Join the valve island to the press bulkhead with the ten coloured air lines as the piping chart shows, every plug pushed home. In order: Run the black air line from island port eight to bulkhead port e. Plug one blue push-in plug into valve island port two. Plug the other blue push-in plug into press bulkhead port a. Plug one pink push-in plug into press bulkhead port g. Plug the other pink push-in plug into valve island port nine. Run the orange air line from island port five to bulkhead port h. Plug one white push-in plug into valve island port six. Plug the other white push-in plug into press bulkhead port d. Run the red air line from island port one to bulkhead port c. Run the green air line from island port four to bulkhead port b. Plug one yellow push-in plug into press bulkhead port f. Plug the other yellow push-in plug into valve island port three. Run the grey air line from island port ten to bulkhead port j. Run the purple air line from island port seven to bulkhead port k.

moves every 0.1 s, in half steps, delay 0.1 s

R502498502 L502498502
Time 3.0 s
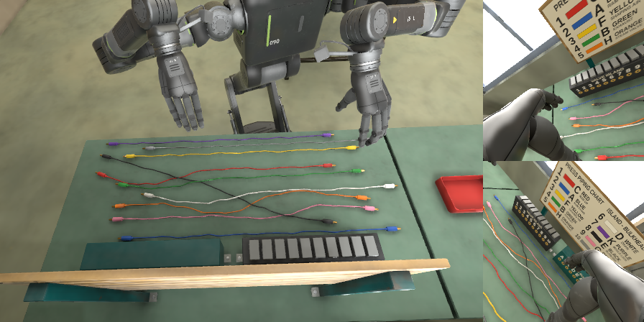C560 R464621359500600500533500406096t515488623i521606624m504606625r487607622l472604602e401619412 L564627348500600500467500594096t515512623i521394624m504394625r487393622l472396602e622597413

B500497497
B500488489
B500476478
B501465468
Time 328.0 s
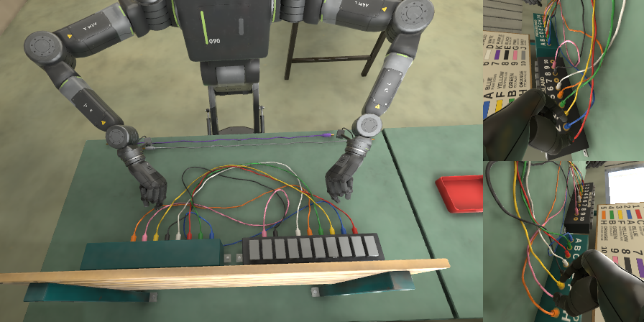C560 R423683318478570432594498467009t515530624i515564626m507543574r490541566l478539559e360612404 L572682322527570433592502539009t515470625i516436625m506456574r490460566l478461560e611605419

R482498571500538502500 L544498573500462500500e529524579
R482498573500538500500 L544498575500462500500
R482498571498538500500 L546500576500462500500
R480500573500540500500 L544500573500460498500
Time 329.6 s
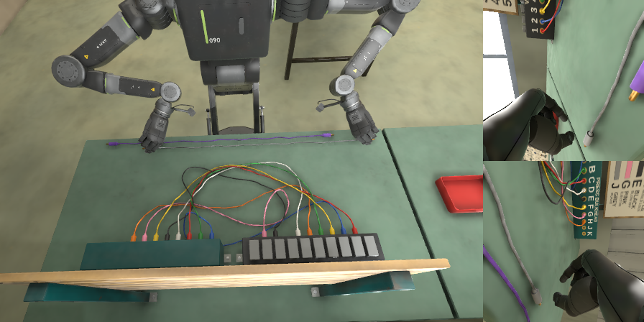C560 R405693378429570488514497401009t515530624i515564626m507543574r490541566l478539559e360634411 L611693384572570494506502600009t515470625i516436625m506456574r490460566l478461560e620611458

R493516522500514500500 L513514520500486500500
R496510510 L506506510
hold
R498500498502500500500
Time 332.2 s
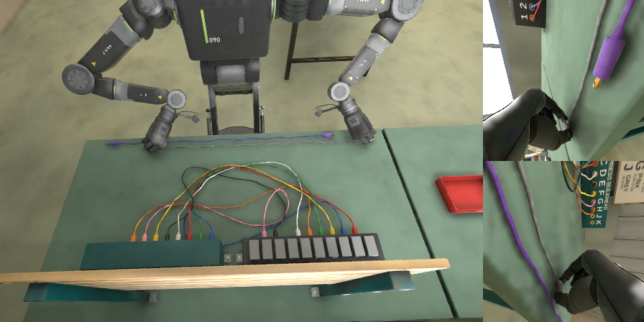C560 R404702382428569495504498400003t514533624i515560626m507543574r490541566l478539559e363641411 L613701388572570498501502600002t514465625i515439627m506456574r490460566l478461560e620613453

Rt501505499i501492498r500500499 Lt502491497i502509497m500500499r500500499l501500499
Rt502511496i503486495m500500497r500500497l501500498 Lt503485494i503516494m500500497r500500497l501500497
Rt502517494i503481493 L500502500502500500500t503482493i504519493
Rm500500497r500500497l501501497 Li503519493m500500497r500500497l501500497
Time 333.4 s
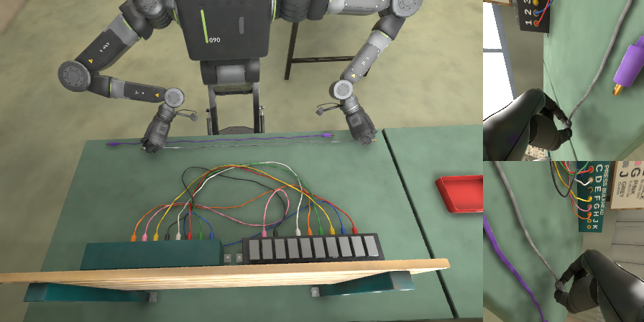C560 R405696377428569492510498400002t514534624i516557626m507544565r490541558l479540553e362638410 L612696383572570494506502600001t514464625i516441626m507456565r490460558l479460552e620612455

R499462416500474500500m500501498r500501498 L473462413500526500500t502487496m500499498r499499499l500499499
R497462404500470498500t502514496i502486495l500501499e480448503 L469464403500530500500t502486495i502513495
R495464398500468498500t502517495i503484494r499501499e484450503 L467464399500532500500r500498499
R495466400500468500500t502519494i503481493r499501500e484458505 L461466401500532500500t503483494i503515494l500499500e493504460
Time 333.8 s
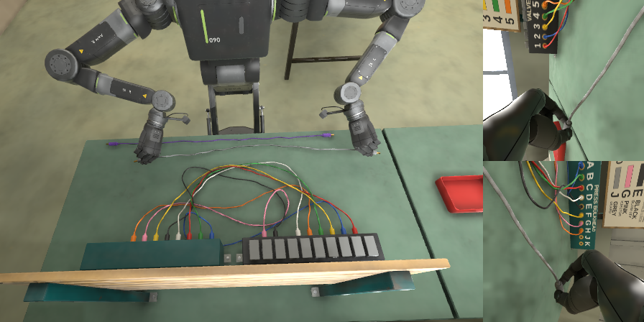C560 R405688359431570479528498404002t515534624i516557626m507545563r490542556l478542551e359629410 L606689364569570481525501597001t514464625i516441626m507455563r490459556l478459551e620611450

R495470406500468500500t503521492i504479491e488466508 L455470406500532500500t503481493i503518493e494506454
R497476414498466498500t503523491i504476490r500501500e488472510 L443478414500532500500t503479492i503520492e488504446
R496484426498466498500t503524490i505475489 L431480422498532500500t504477491i504522491
R494492434500468498500 L416490433498532502500t504475490i505524490
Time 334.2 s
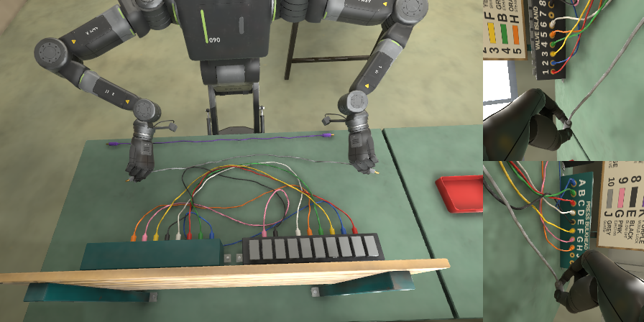C560 R405683339438569463550498413001t515535624i516557626m507545563r490543556l478542551e356622411 L596684344563570466546501589001t514464624i516441625m507455563r490457556l478458551e618612440

R494496440500468500500 L408494439498532502500t503482493i503518493
R494498442498468500500 L404496441500532500500t502488496i502511496
R494498444498466498500 L404496441500530500500e468498425
R494498444500466498500 L402496443500532500500i502512496
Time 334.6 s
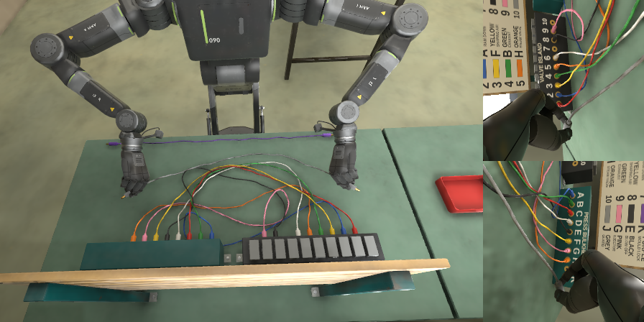C560 R404682326448569450568498427001t515535624i516557626m507545563r490543556l478542551e355619412 L576683330554570453565501576001t514464624i516441626m507455563r490457556l478458551e614613426

R494498446500468500500 L404498443500532500500t502486496i502513496
R496500446500468500500 L404498445500532502500t502488496i502512496
R496500448500468498500 L404496447500532502500t502487496i502514496
R496498452500466498500 L402496451498532500500t503484494i503516494e450492434
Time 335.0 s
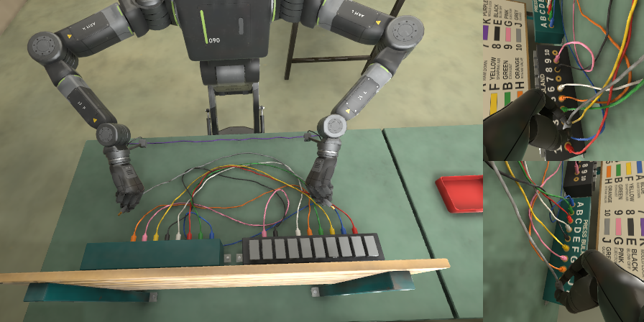C560 R404682313461570440583499445001t515535624i516557626m507545563r490543556l478542551e356617411 L556683318541570442581501559001t514464624i516441626m507455563r490457556l478458551e606613411

R495498460500466500500 L399498457498532500500t502487496i502514496
R495498468498466500500 L397498465500534502500t503484495i503516494
R495498476498466498500t503520493i504479491 L395500473500534502500t503482493i503518493
R493496478500466500500t502513496i503486495m500500499 L393498476498534500500t503479492i504520491
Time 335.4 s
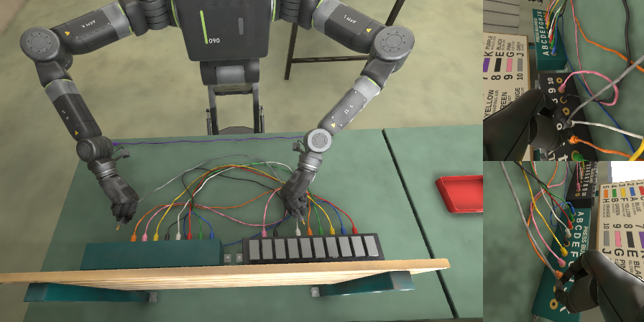C560 R403683305477569432594498467001t515535624i516557626m507545563r490543556l478542551e359609404 L534683308526570434592502538001t514464625i516441626m507455563r490457556l478458551e595611397

R491496478500464500500t502511497i502488496e544460453 L391500480500536500500t502486495i502513495
R493502482500466500500e535488461 L399502481500534500500t502487496
R494512486502468500500e529512469 L413506479500530502500
R498512486500474500500e525522473 L431512482500526502500t503488496i500512496
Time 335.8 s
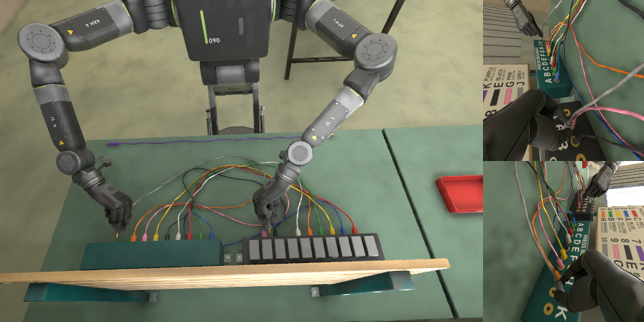C560 R402683299497569428600498494002t515534625i516557626m507545562r490543556l478542551e368602394 L509684302507570429599502512001t514464625i517441626m507455563r490457556l478458551e577609384

R498516488500480500500e521530479 L452516486500520500500
R502514490500488500500e517530483 L476514491498512500500
R502512494500494502500e510526488 L492514496500506500500
R504508500 L502510498
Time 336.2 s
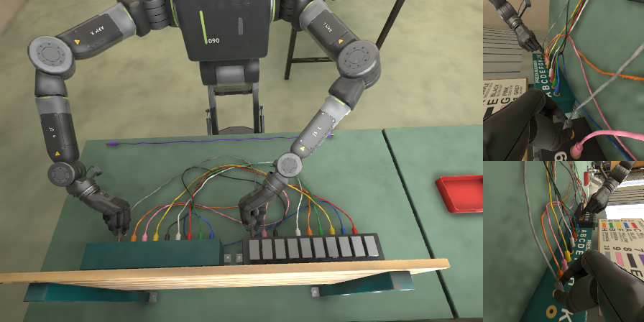C560 R402687297505569428600498504002t515534625i516557626m507545562r490543556l478542551e371606391 L501687299500570428600502502001t515464624i516441626m507455563r490457556l478458551e571610381

R502502502500500500500 L502502500
hold
hold
hold
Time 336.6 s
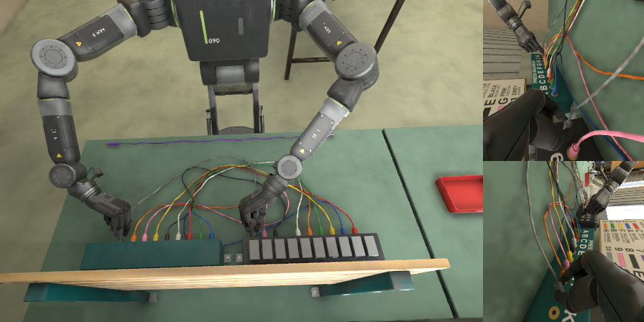C560 R402688297505569428600498504002t515534625i516557626m507545562r490543556l478542551e372608390 L501688299500570429600501502001t515464624i516441626m507455563r490457556l478458551e570611380

hold
hold
R504494504 L504496504
L506496506
R504494504 L504496504
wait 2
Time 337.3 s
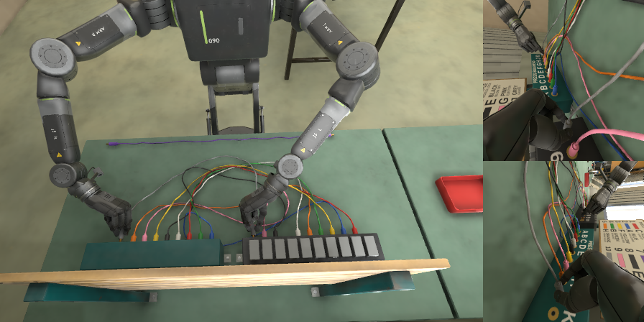C560 R402687297505569428600498504002t515534625i516557626m507545562r490543556l478542551e371607391 L502688300500570429600501502001t515464624i516441626m507455563r490457556l478458551e570611381

hold
hold
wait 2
R502502502 L502502502498502502500
R502508500500498502500 L500506502
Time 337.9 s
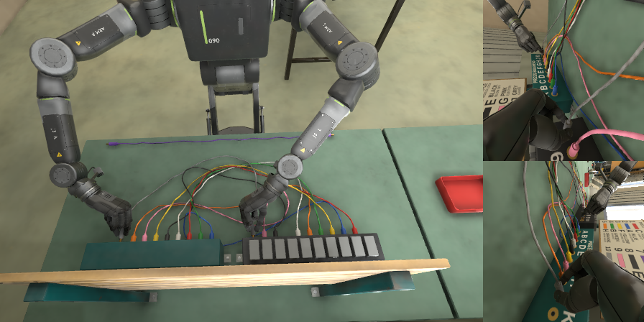C560 R403687297505569428600498504002t515534625i516557626m507545562r490543556l478542551e371607391 L502688299500570428600502501001t515464624i516441626m507455563r490457556l478458551e570611381

R502508496e506518494 L500506500
R502502492e504520496 L500502496
R500500494 L502500494
R502498496 L502498494
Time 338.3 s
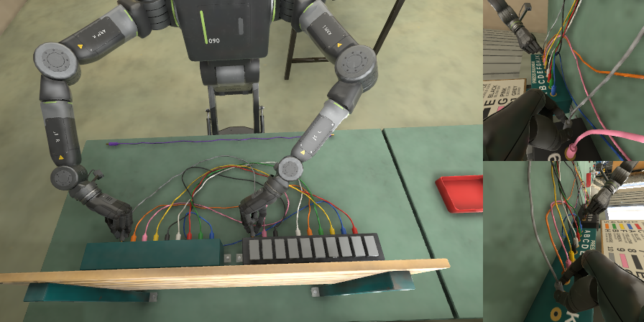C560 R402689295505570428600498505002t515534625i516557626m507545562r490543556l478542551e372611390 L502690298499569428600502501001t515464624i516441626m507455563r490457556l478458551e570613381

R502496498
Lt500487496i502514496
Lt500484495i503516495
Lt500482494i503518493
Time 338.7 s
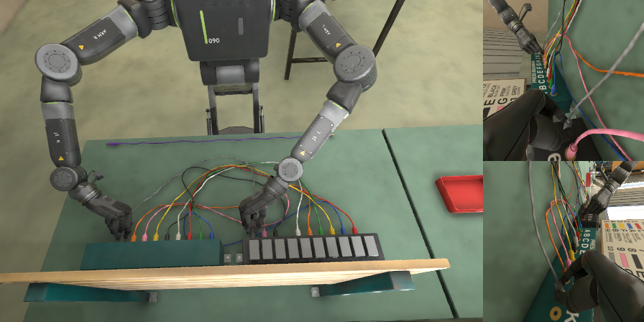C560 R403689295505570428600499505002t515534625i516557626m507545562r490543556l478542551e373611390 L501689298499570428600502501001t515464625i516441626m507455563r490457556l478458551e569613380

Lt501479492i503520491
Lt502477491i504522490
L502498500t502475489i504524489
L502498506
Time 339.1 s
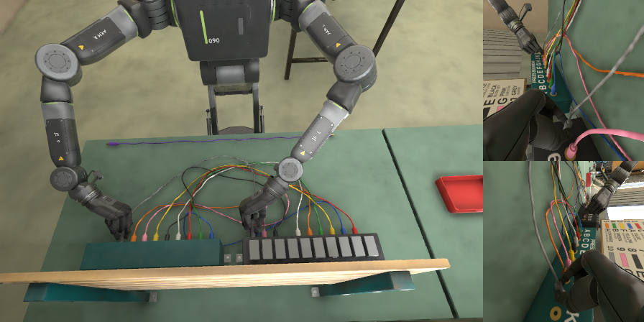C560 R403689295505570428600499505002t515534625i516557626m507545562r490543556l478542551e373611390 L501690298499570428600502501001t515464625i516442625m507455563r490457556l478458551e569613380

L504496508
L504496508t504483494i500518493
R502496502 L504496502t507491498i497512496
L502496496t509491498
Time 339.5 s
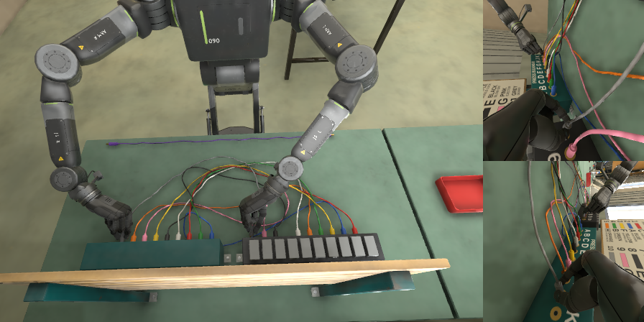C560 R403689295505570428600499505002t515534625i516557626m507545562r490543556l478542551e373611390 L502689299499569428600502501000t511462624i518441626m507455563r490457556l478458551e570613381

L502498494t508489497
Li501512496
hold
Lt501487496
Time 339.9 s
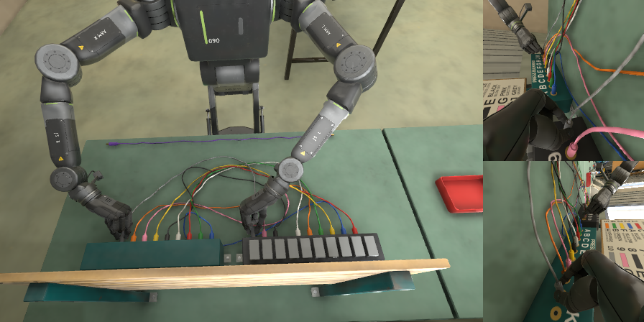C560 R402689295505570428600499505002t515534625i516557626m507545562r490543556l478542551e373611390 L502689298499569428600502501001t516464625i516441626m507455563r490457556l478458551e569612380

hold
L502498500
R502496496 L502496496
R502496492e506512496 L502496492
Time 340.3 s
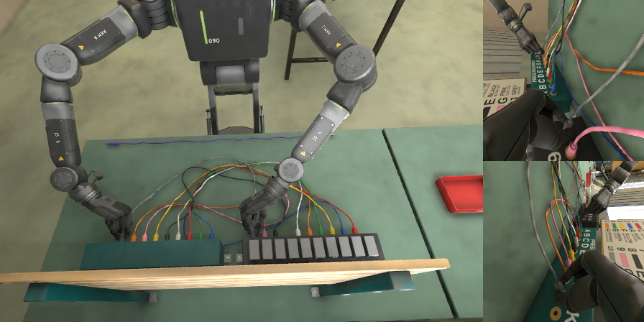C560 R403689294505570428600499505002t515534625i516557626m507545562r490543556l478542551e373611389 L502689298499570428600502501001t515464625i516441626m507455563r490457556l478458551e569612380

R502496490e506514496 L504496490
R500496488t500515495i502487495e506516496 L504498488t501485495i502514495
R500498488t501517494i503484494 L504498488t501483494i503516494
R498498488t501520493i503482493 L504498486t501480492i503519492
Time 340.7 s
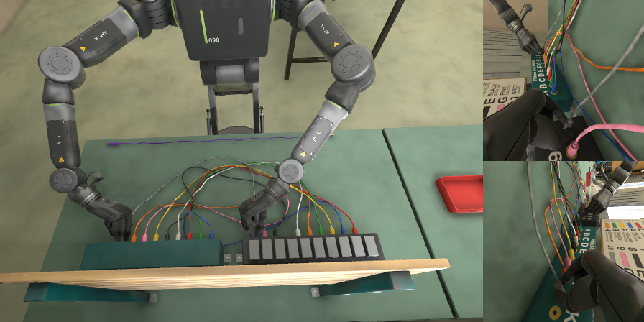C560 R403689293505570428600499505002t515534624i516558626m507545562r490543556l478542551e374613389 L502689297499570428600502500001t516464625i516441626m507455563r490457556l478458551e568612380

R500498492t502521492i504479492 Lt502478491i504521491
Rt502523490i504477490 Lt502476490i504523490
Rt501524490i501475489 Lt502475490i505524490
Ri497475488 Li502524489
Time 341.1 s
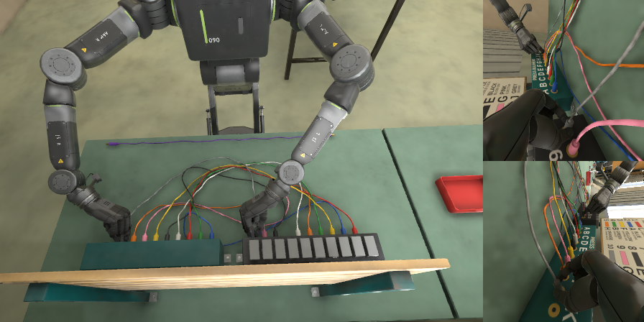C560 R402689293505570428600498505000t515536624i518558626m507545562r490543556l478542551e374614389 L502689296499570428600502501000t516463624i518442626m507455563r490457556l478458551e567612379

Rt503522491
hold
hold
R502496498t503520492i503478490 L504498498t501478492i503522491
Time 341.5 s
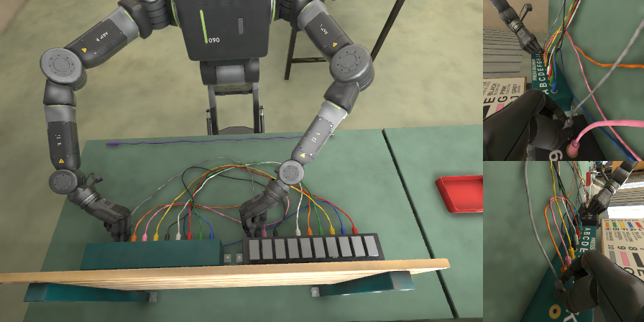C560 R403689293505570429600499505000t515536624i517558626m507545562r490543556l478542551e374614388 L502689296499570428600502500000t516463624i517441626m507455563r490457556l478458551e567612379

R502496502t502515495i502484494 L502498502t501484494i502516494
Rt501505498i500494498 L502498502t500495498i500506498
R502498504t499500500i498500500 Lt500501500i499500500
Rt500499500i499501500 Lt500501500i499499500
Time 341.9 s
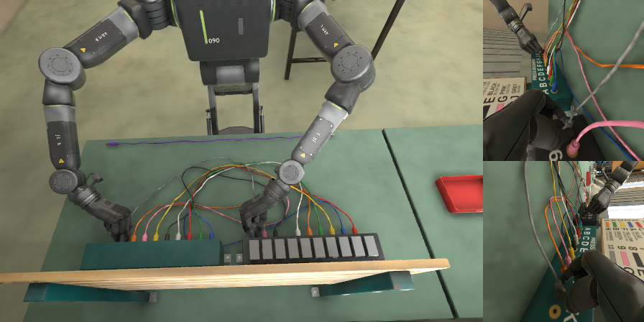C560 R403689293505570428600499505002t515535624i517559626m507545562r490543556l478542551e374614389 L502689296499570428600502501001t516464625i517441626m507455563r490457556l478458551e567612380

Rt500498500i499502500 Lt501501500i500498500
Rt500498500 Lt500502500i500498500
Rt500495500i499505499m500500502r500499501l500499501 Lt500505500i500496500m500500502r500501501l500501501
Rt500496500i499504499m500497504r500500503l500500503 Li499496500m500499504r500503503l501502503
Rt500498500i499502499m500500505r500499504l500499504 Li499499500m500501505r500502506l501502505
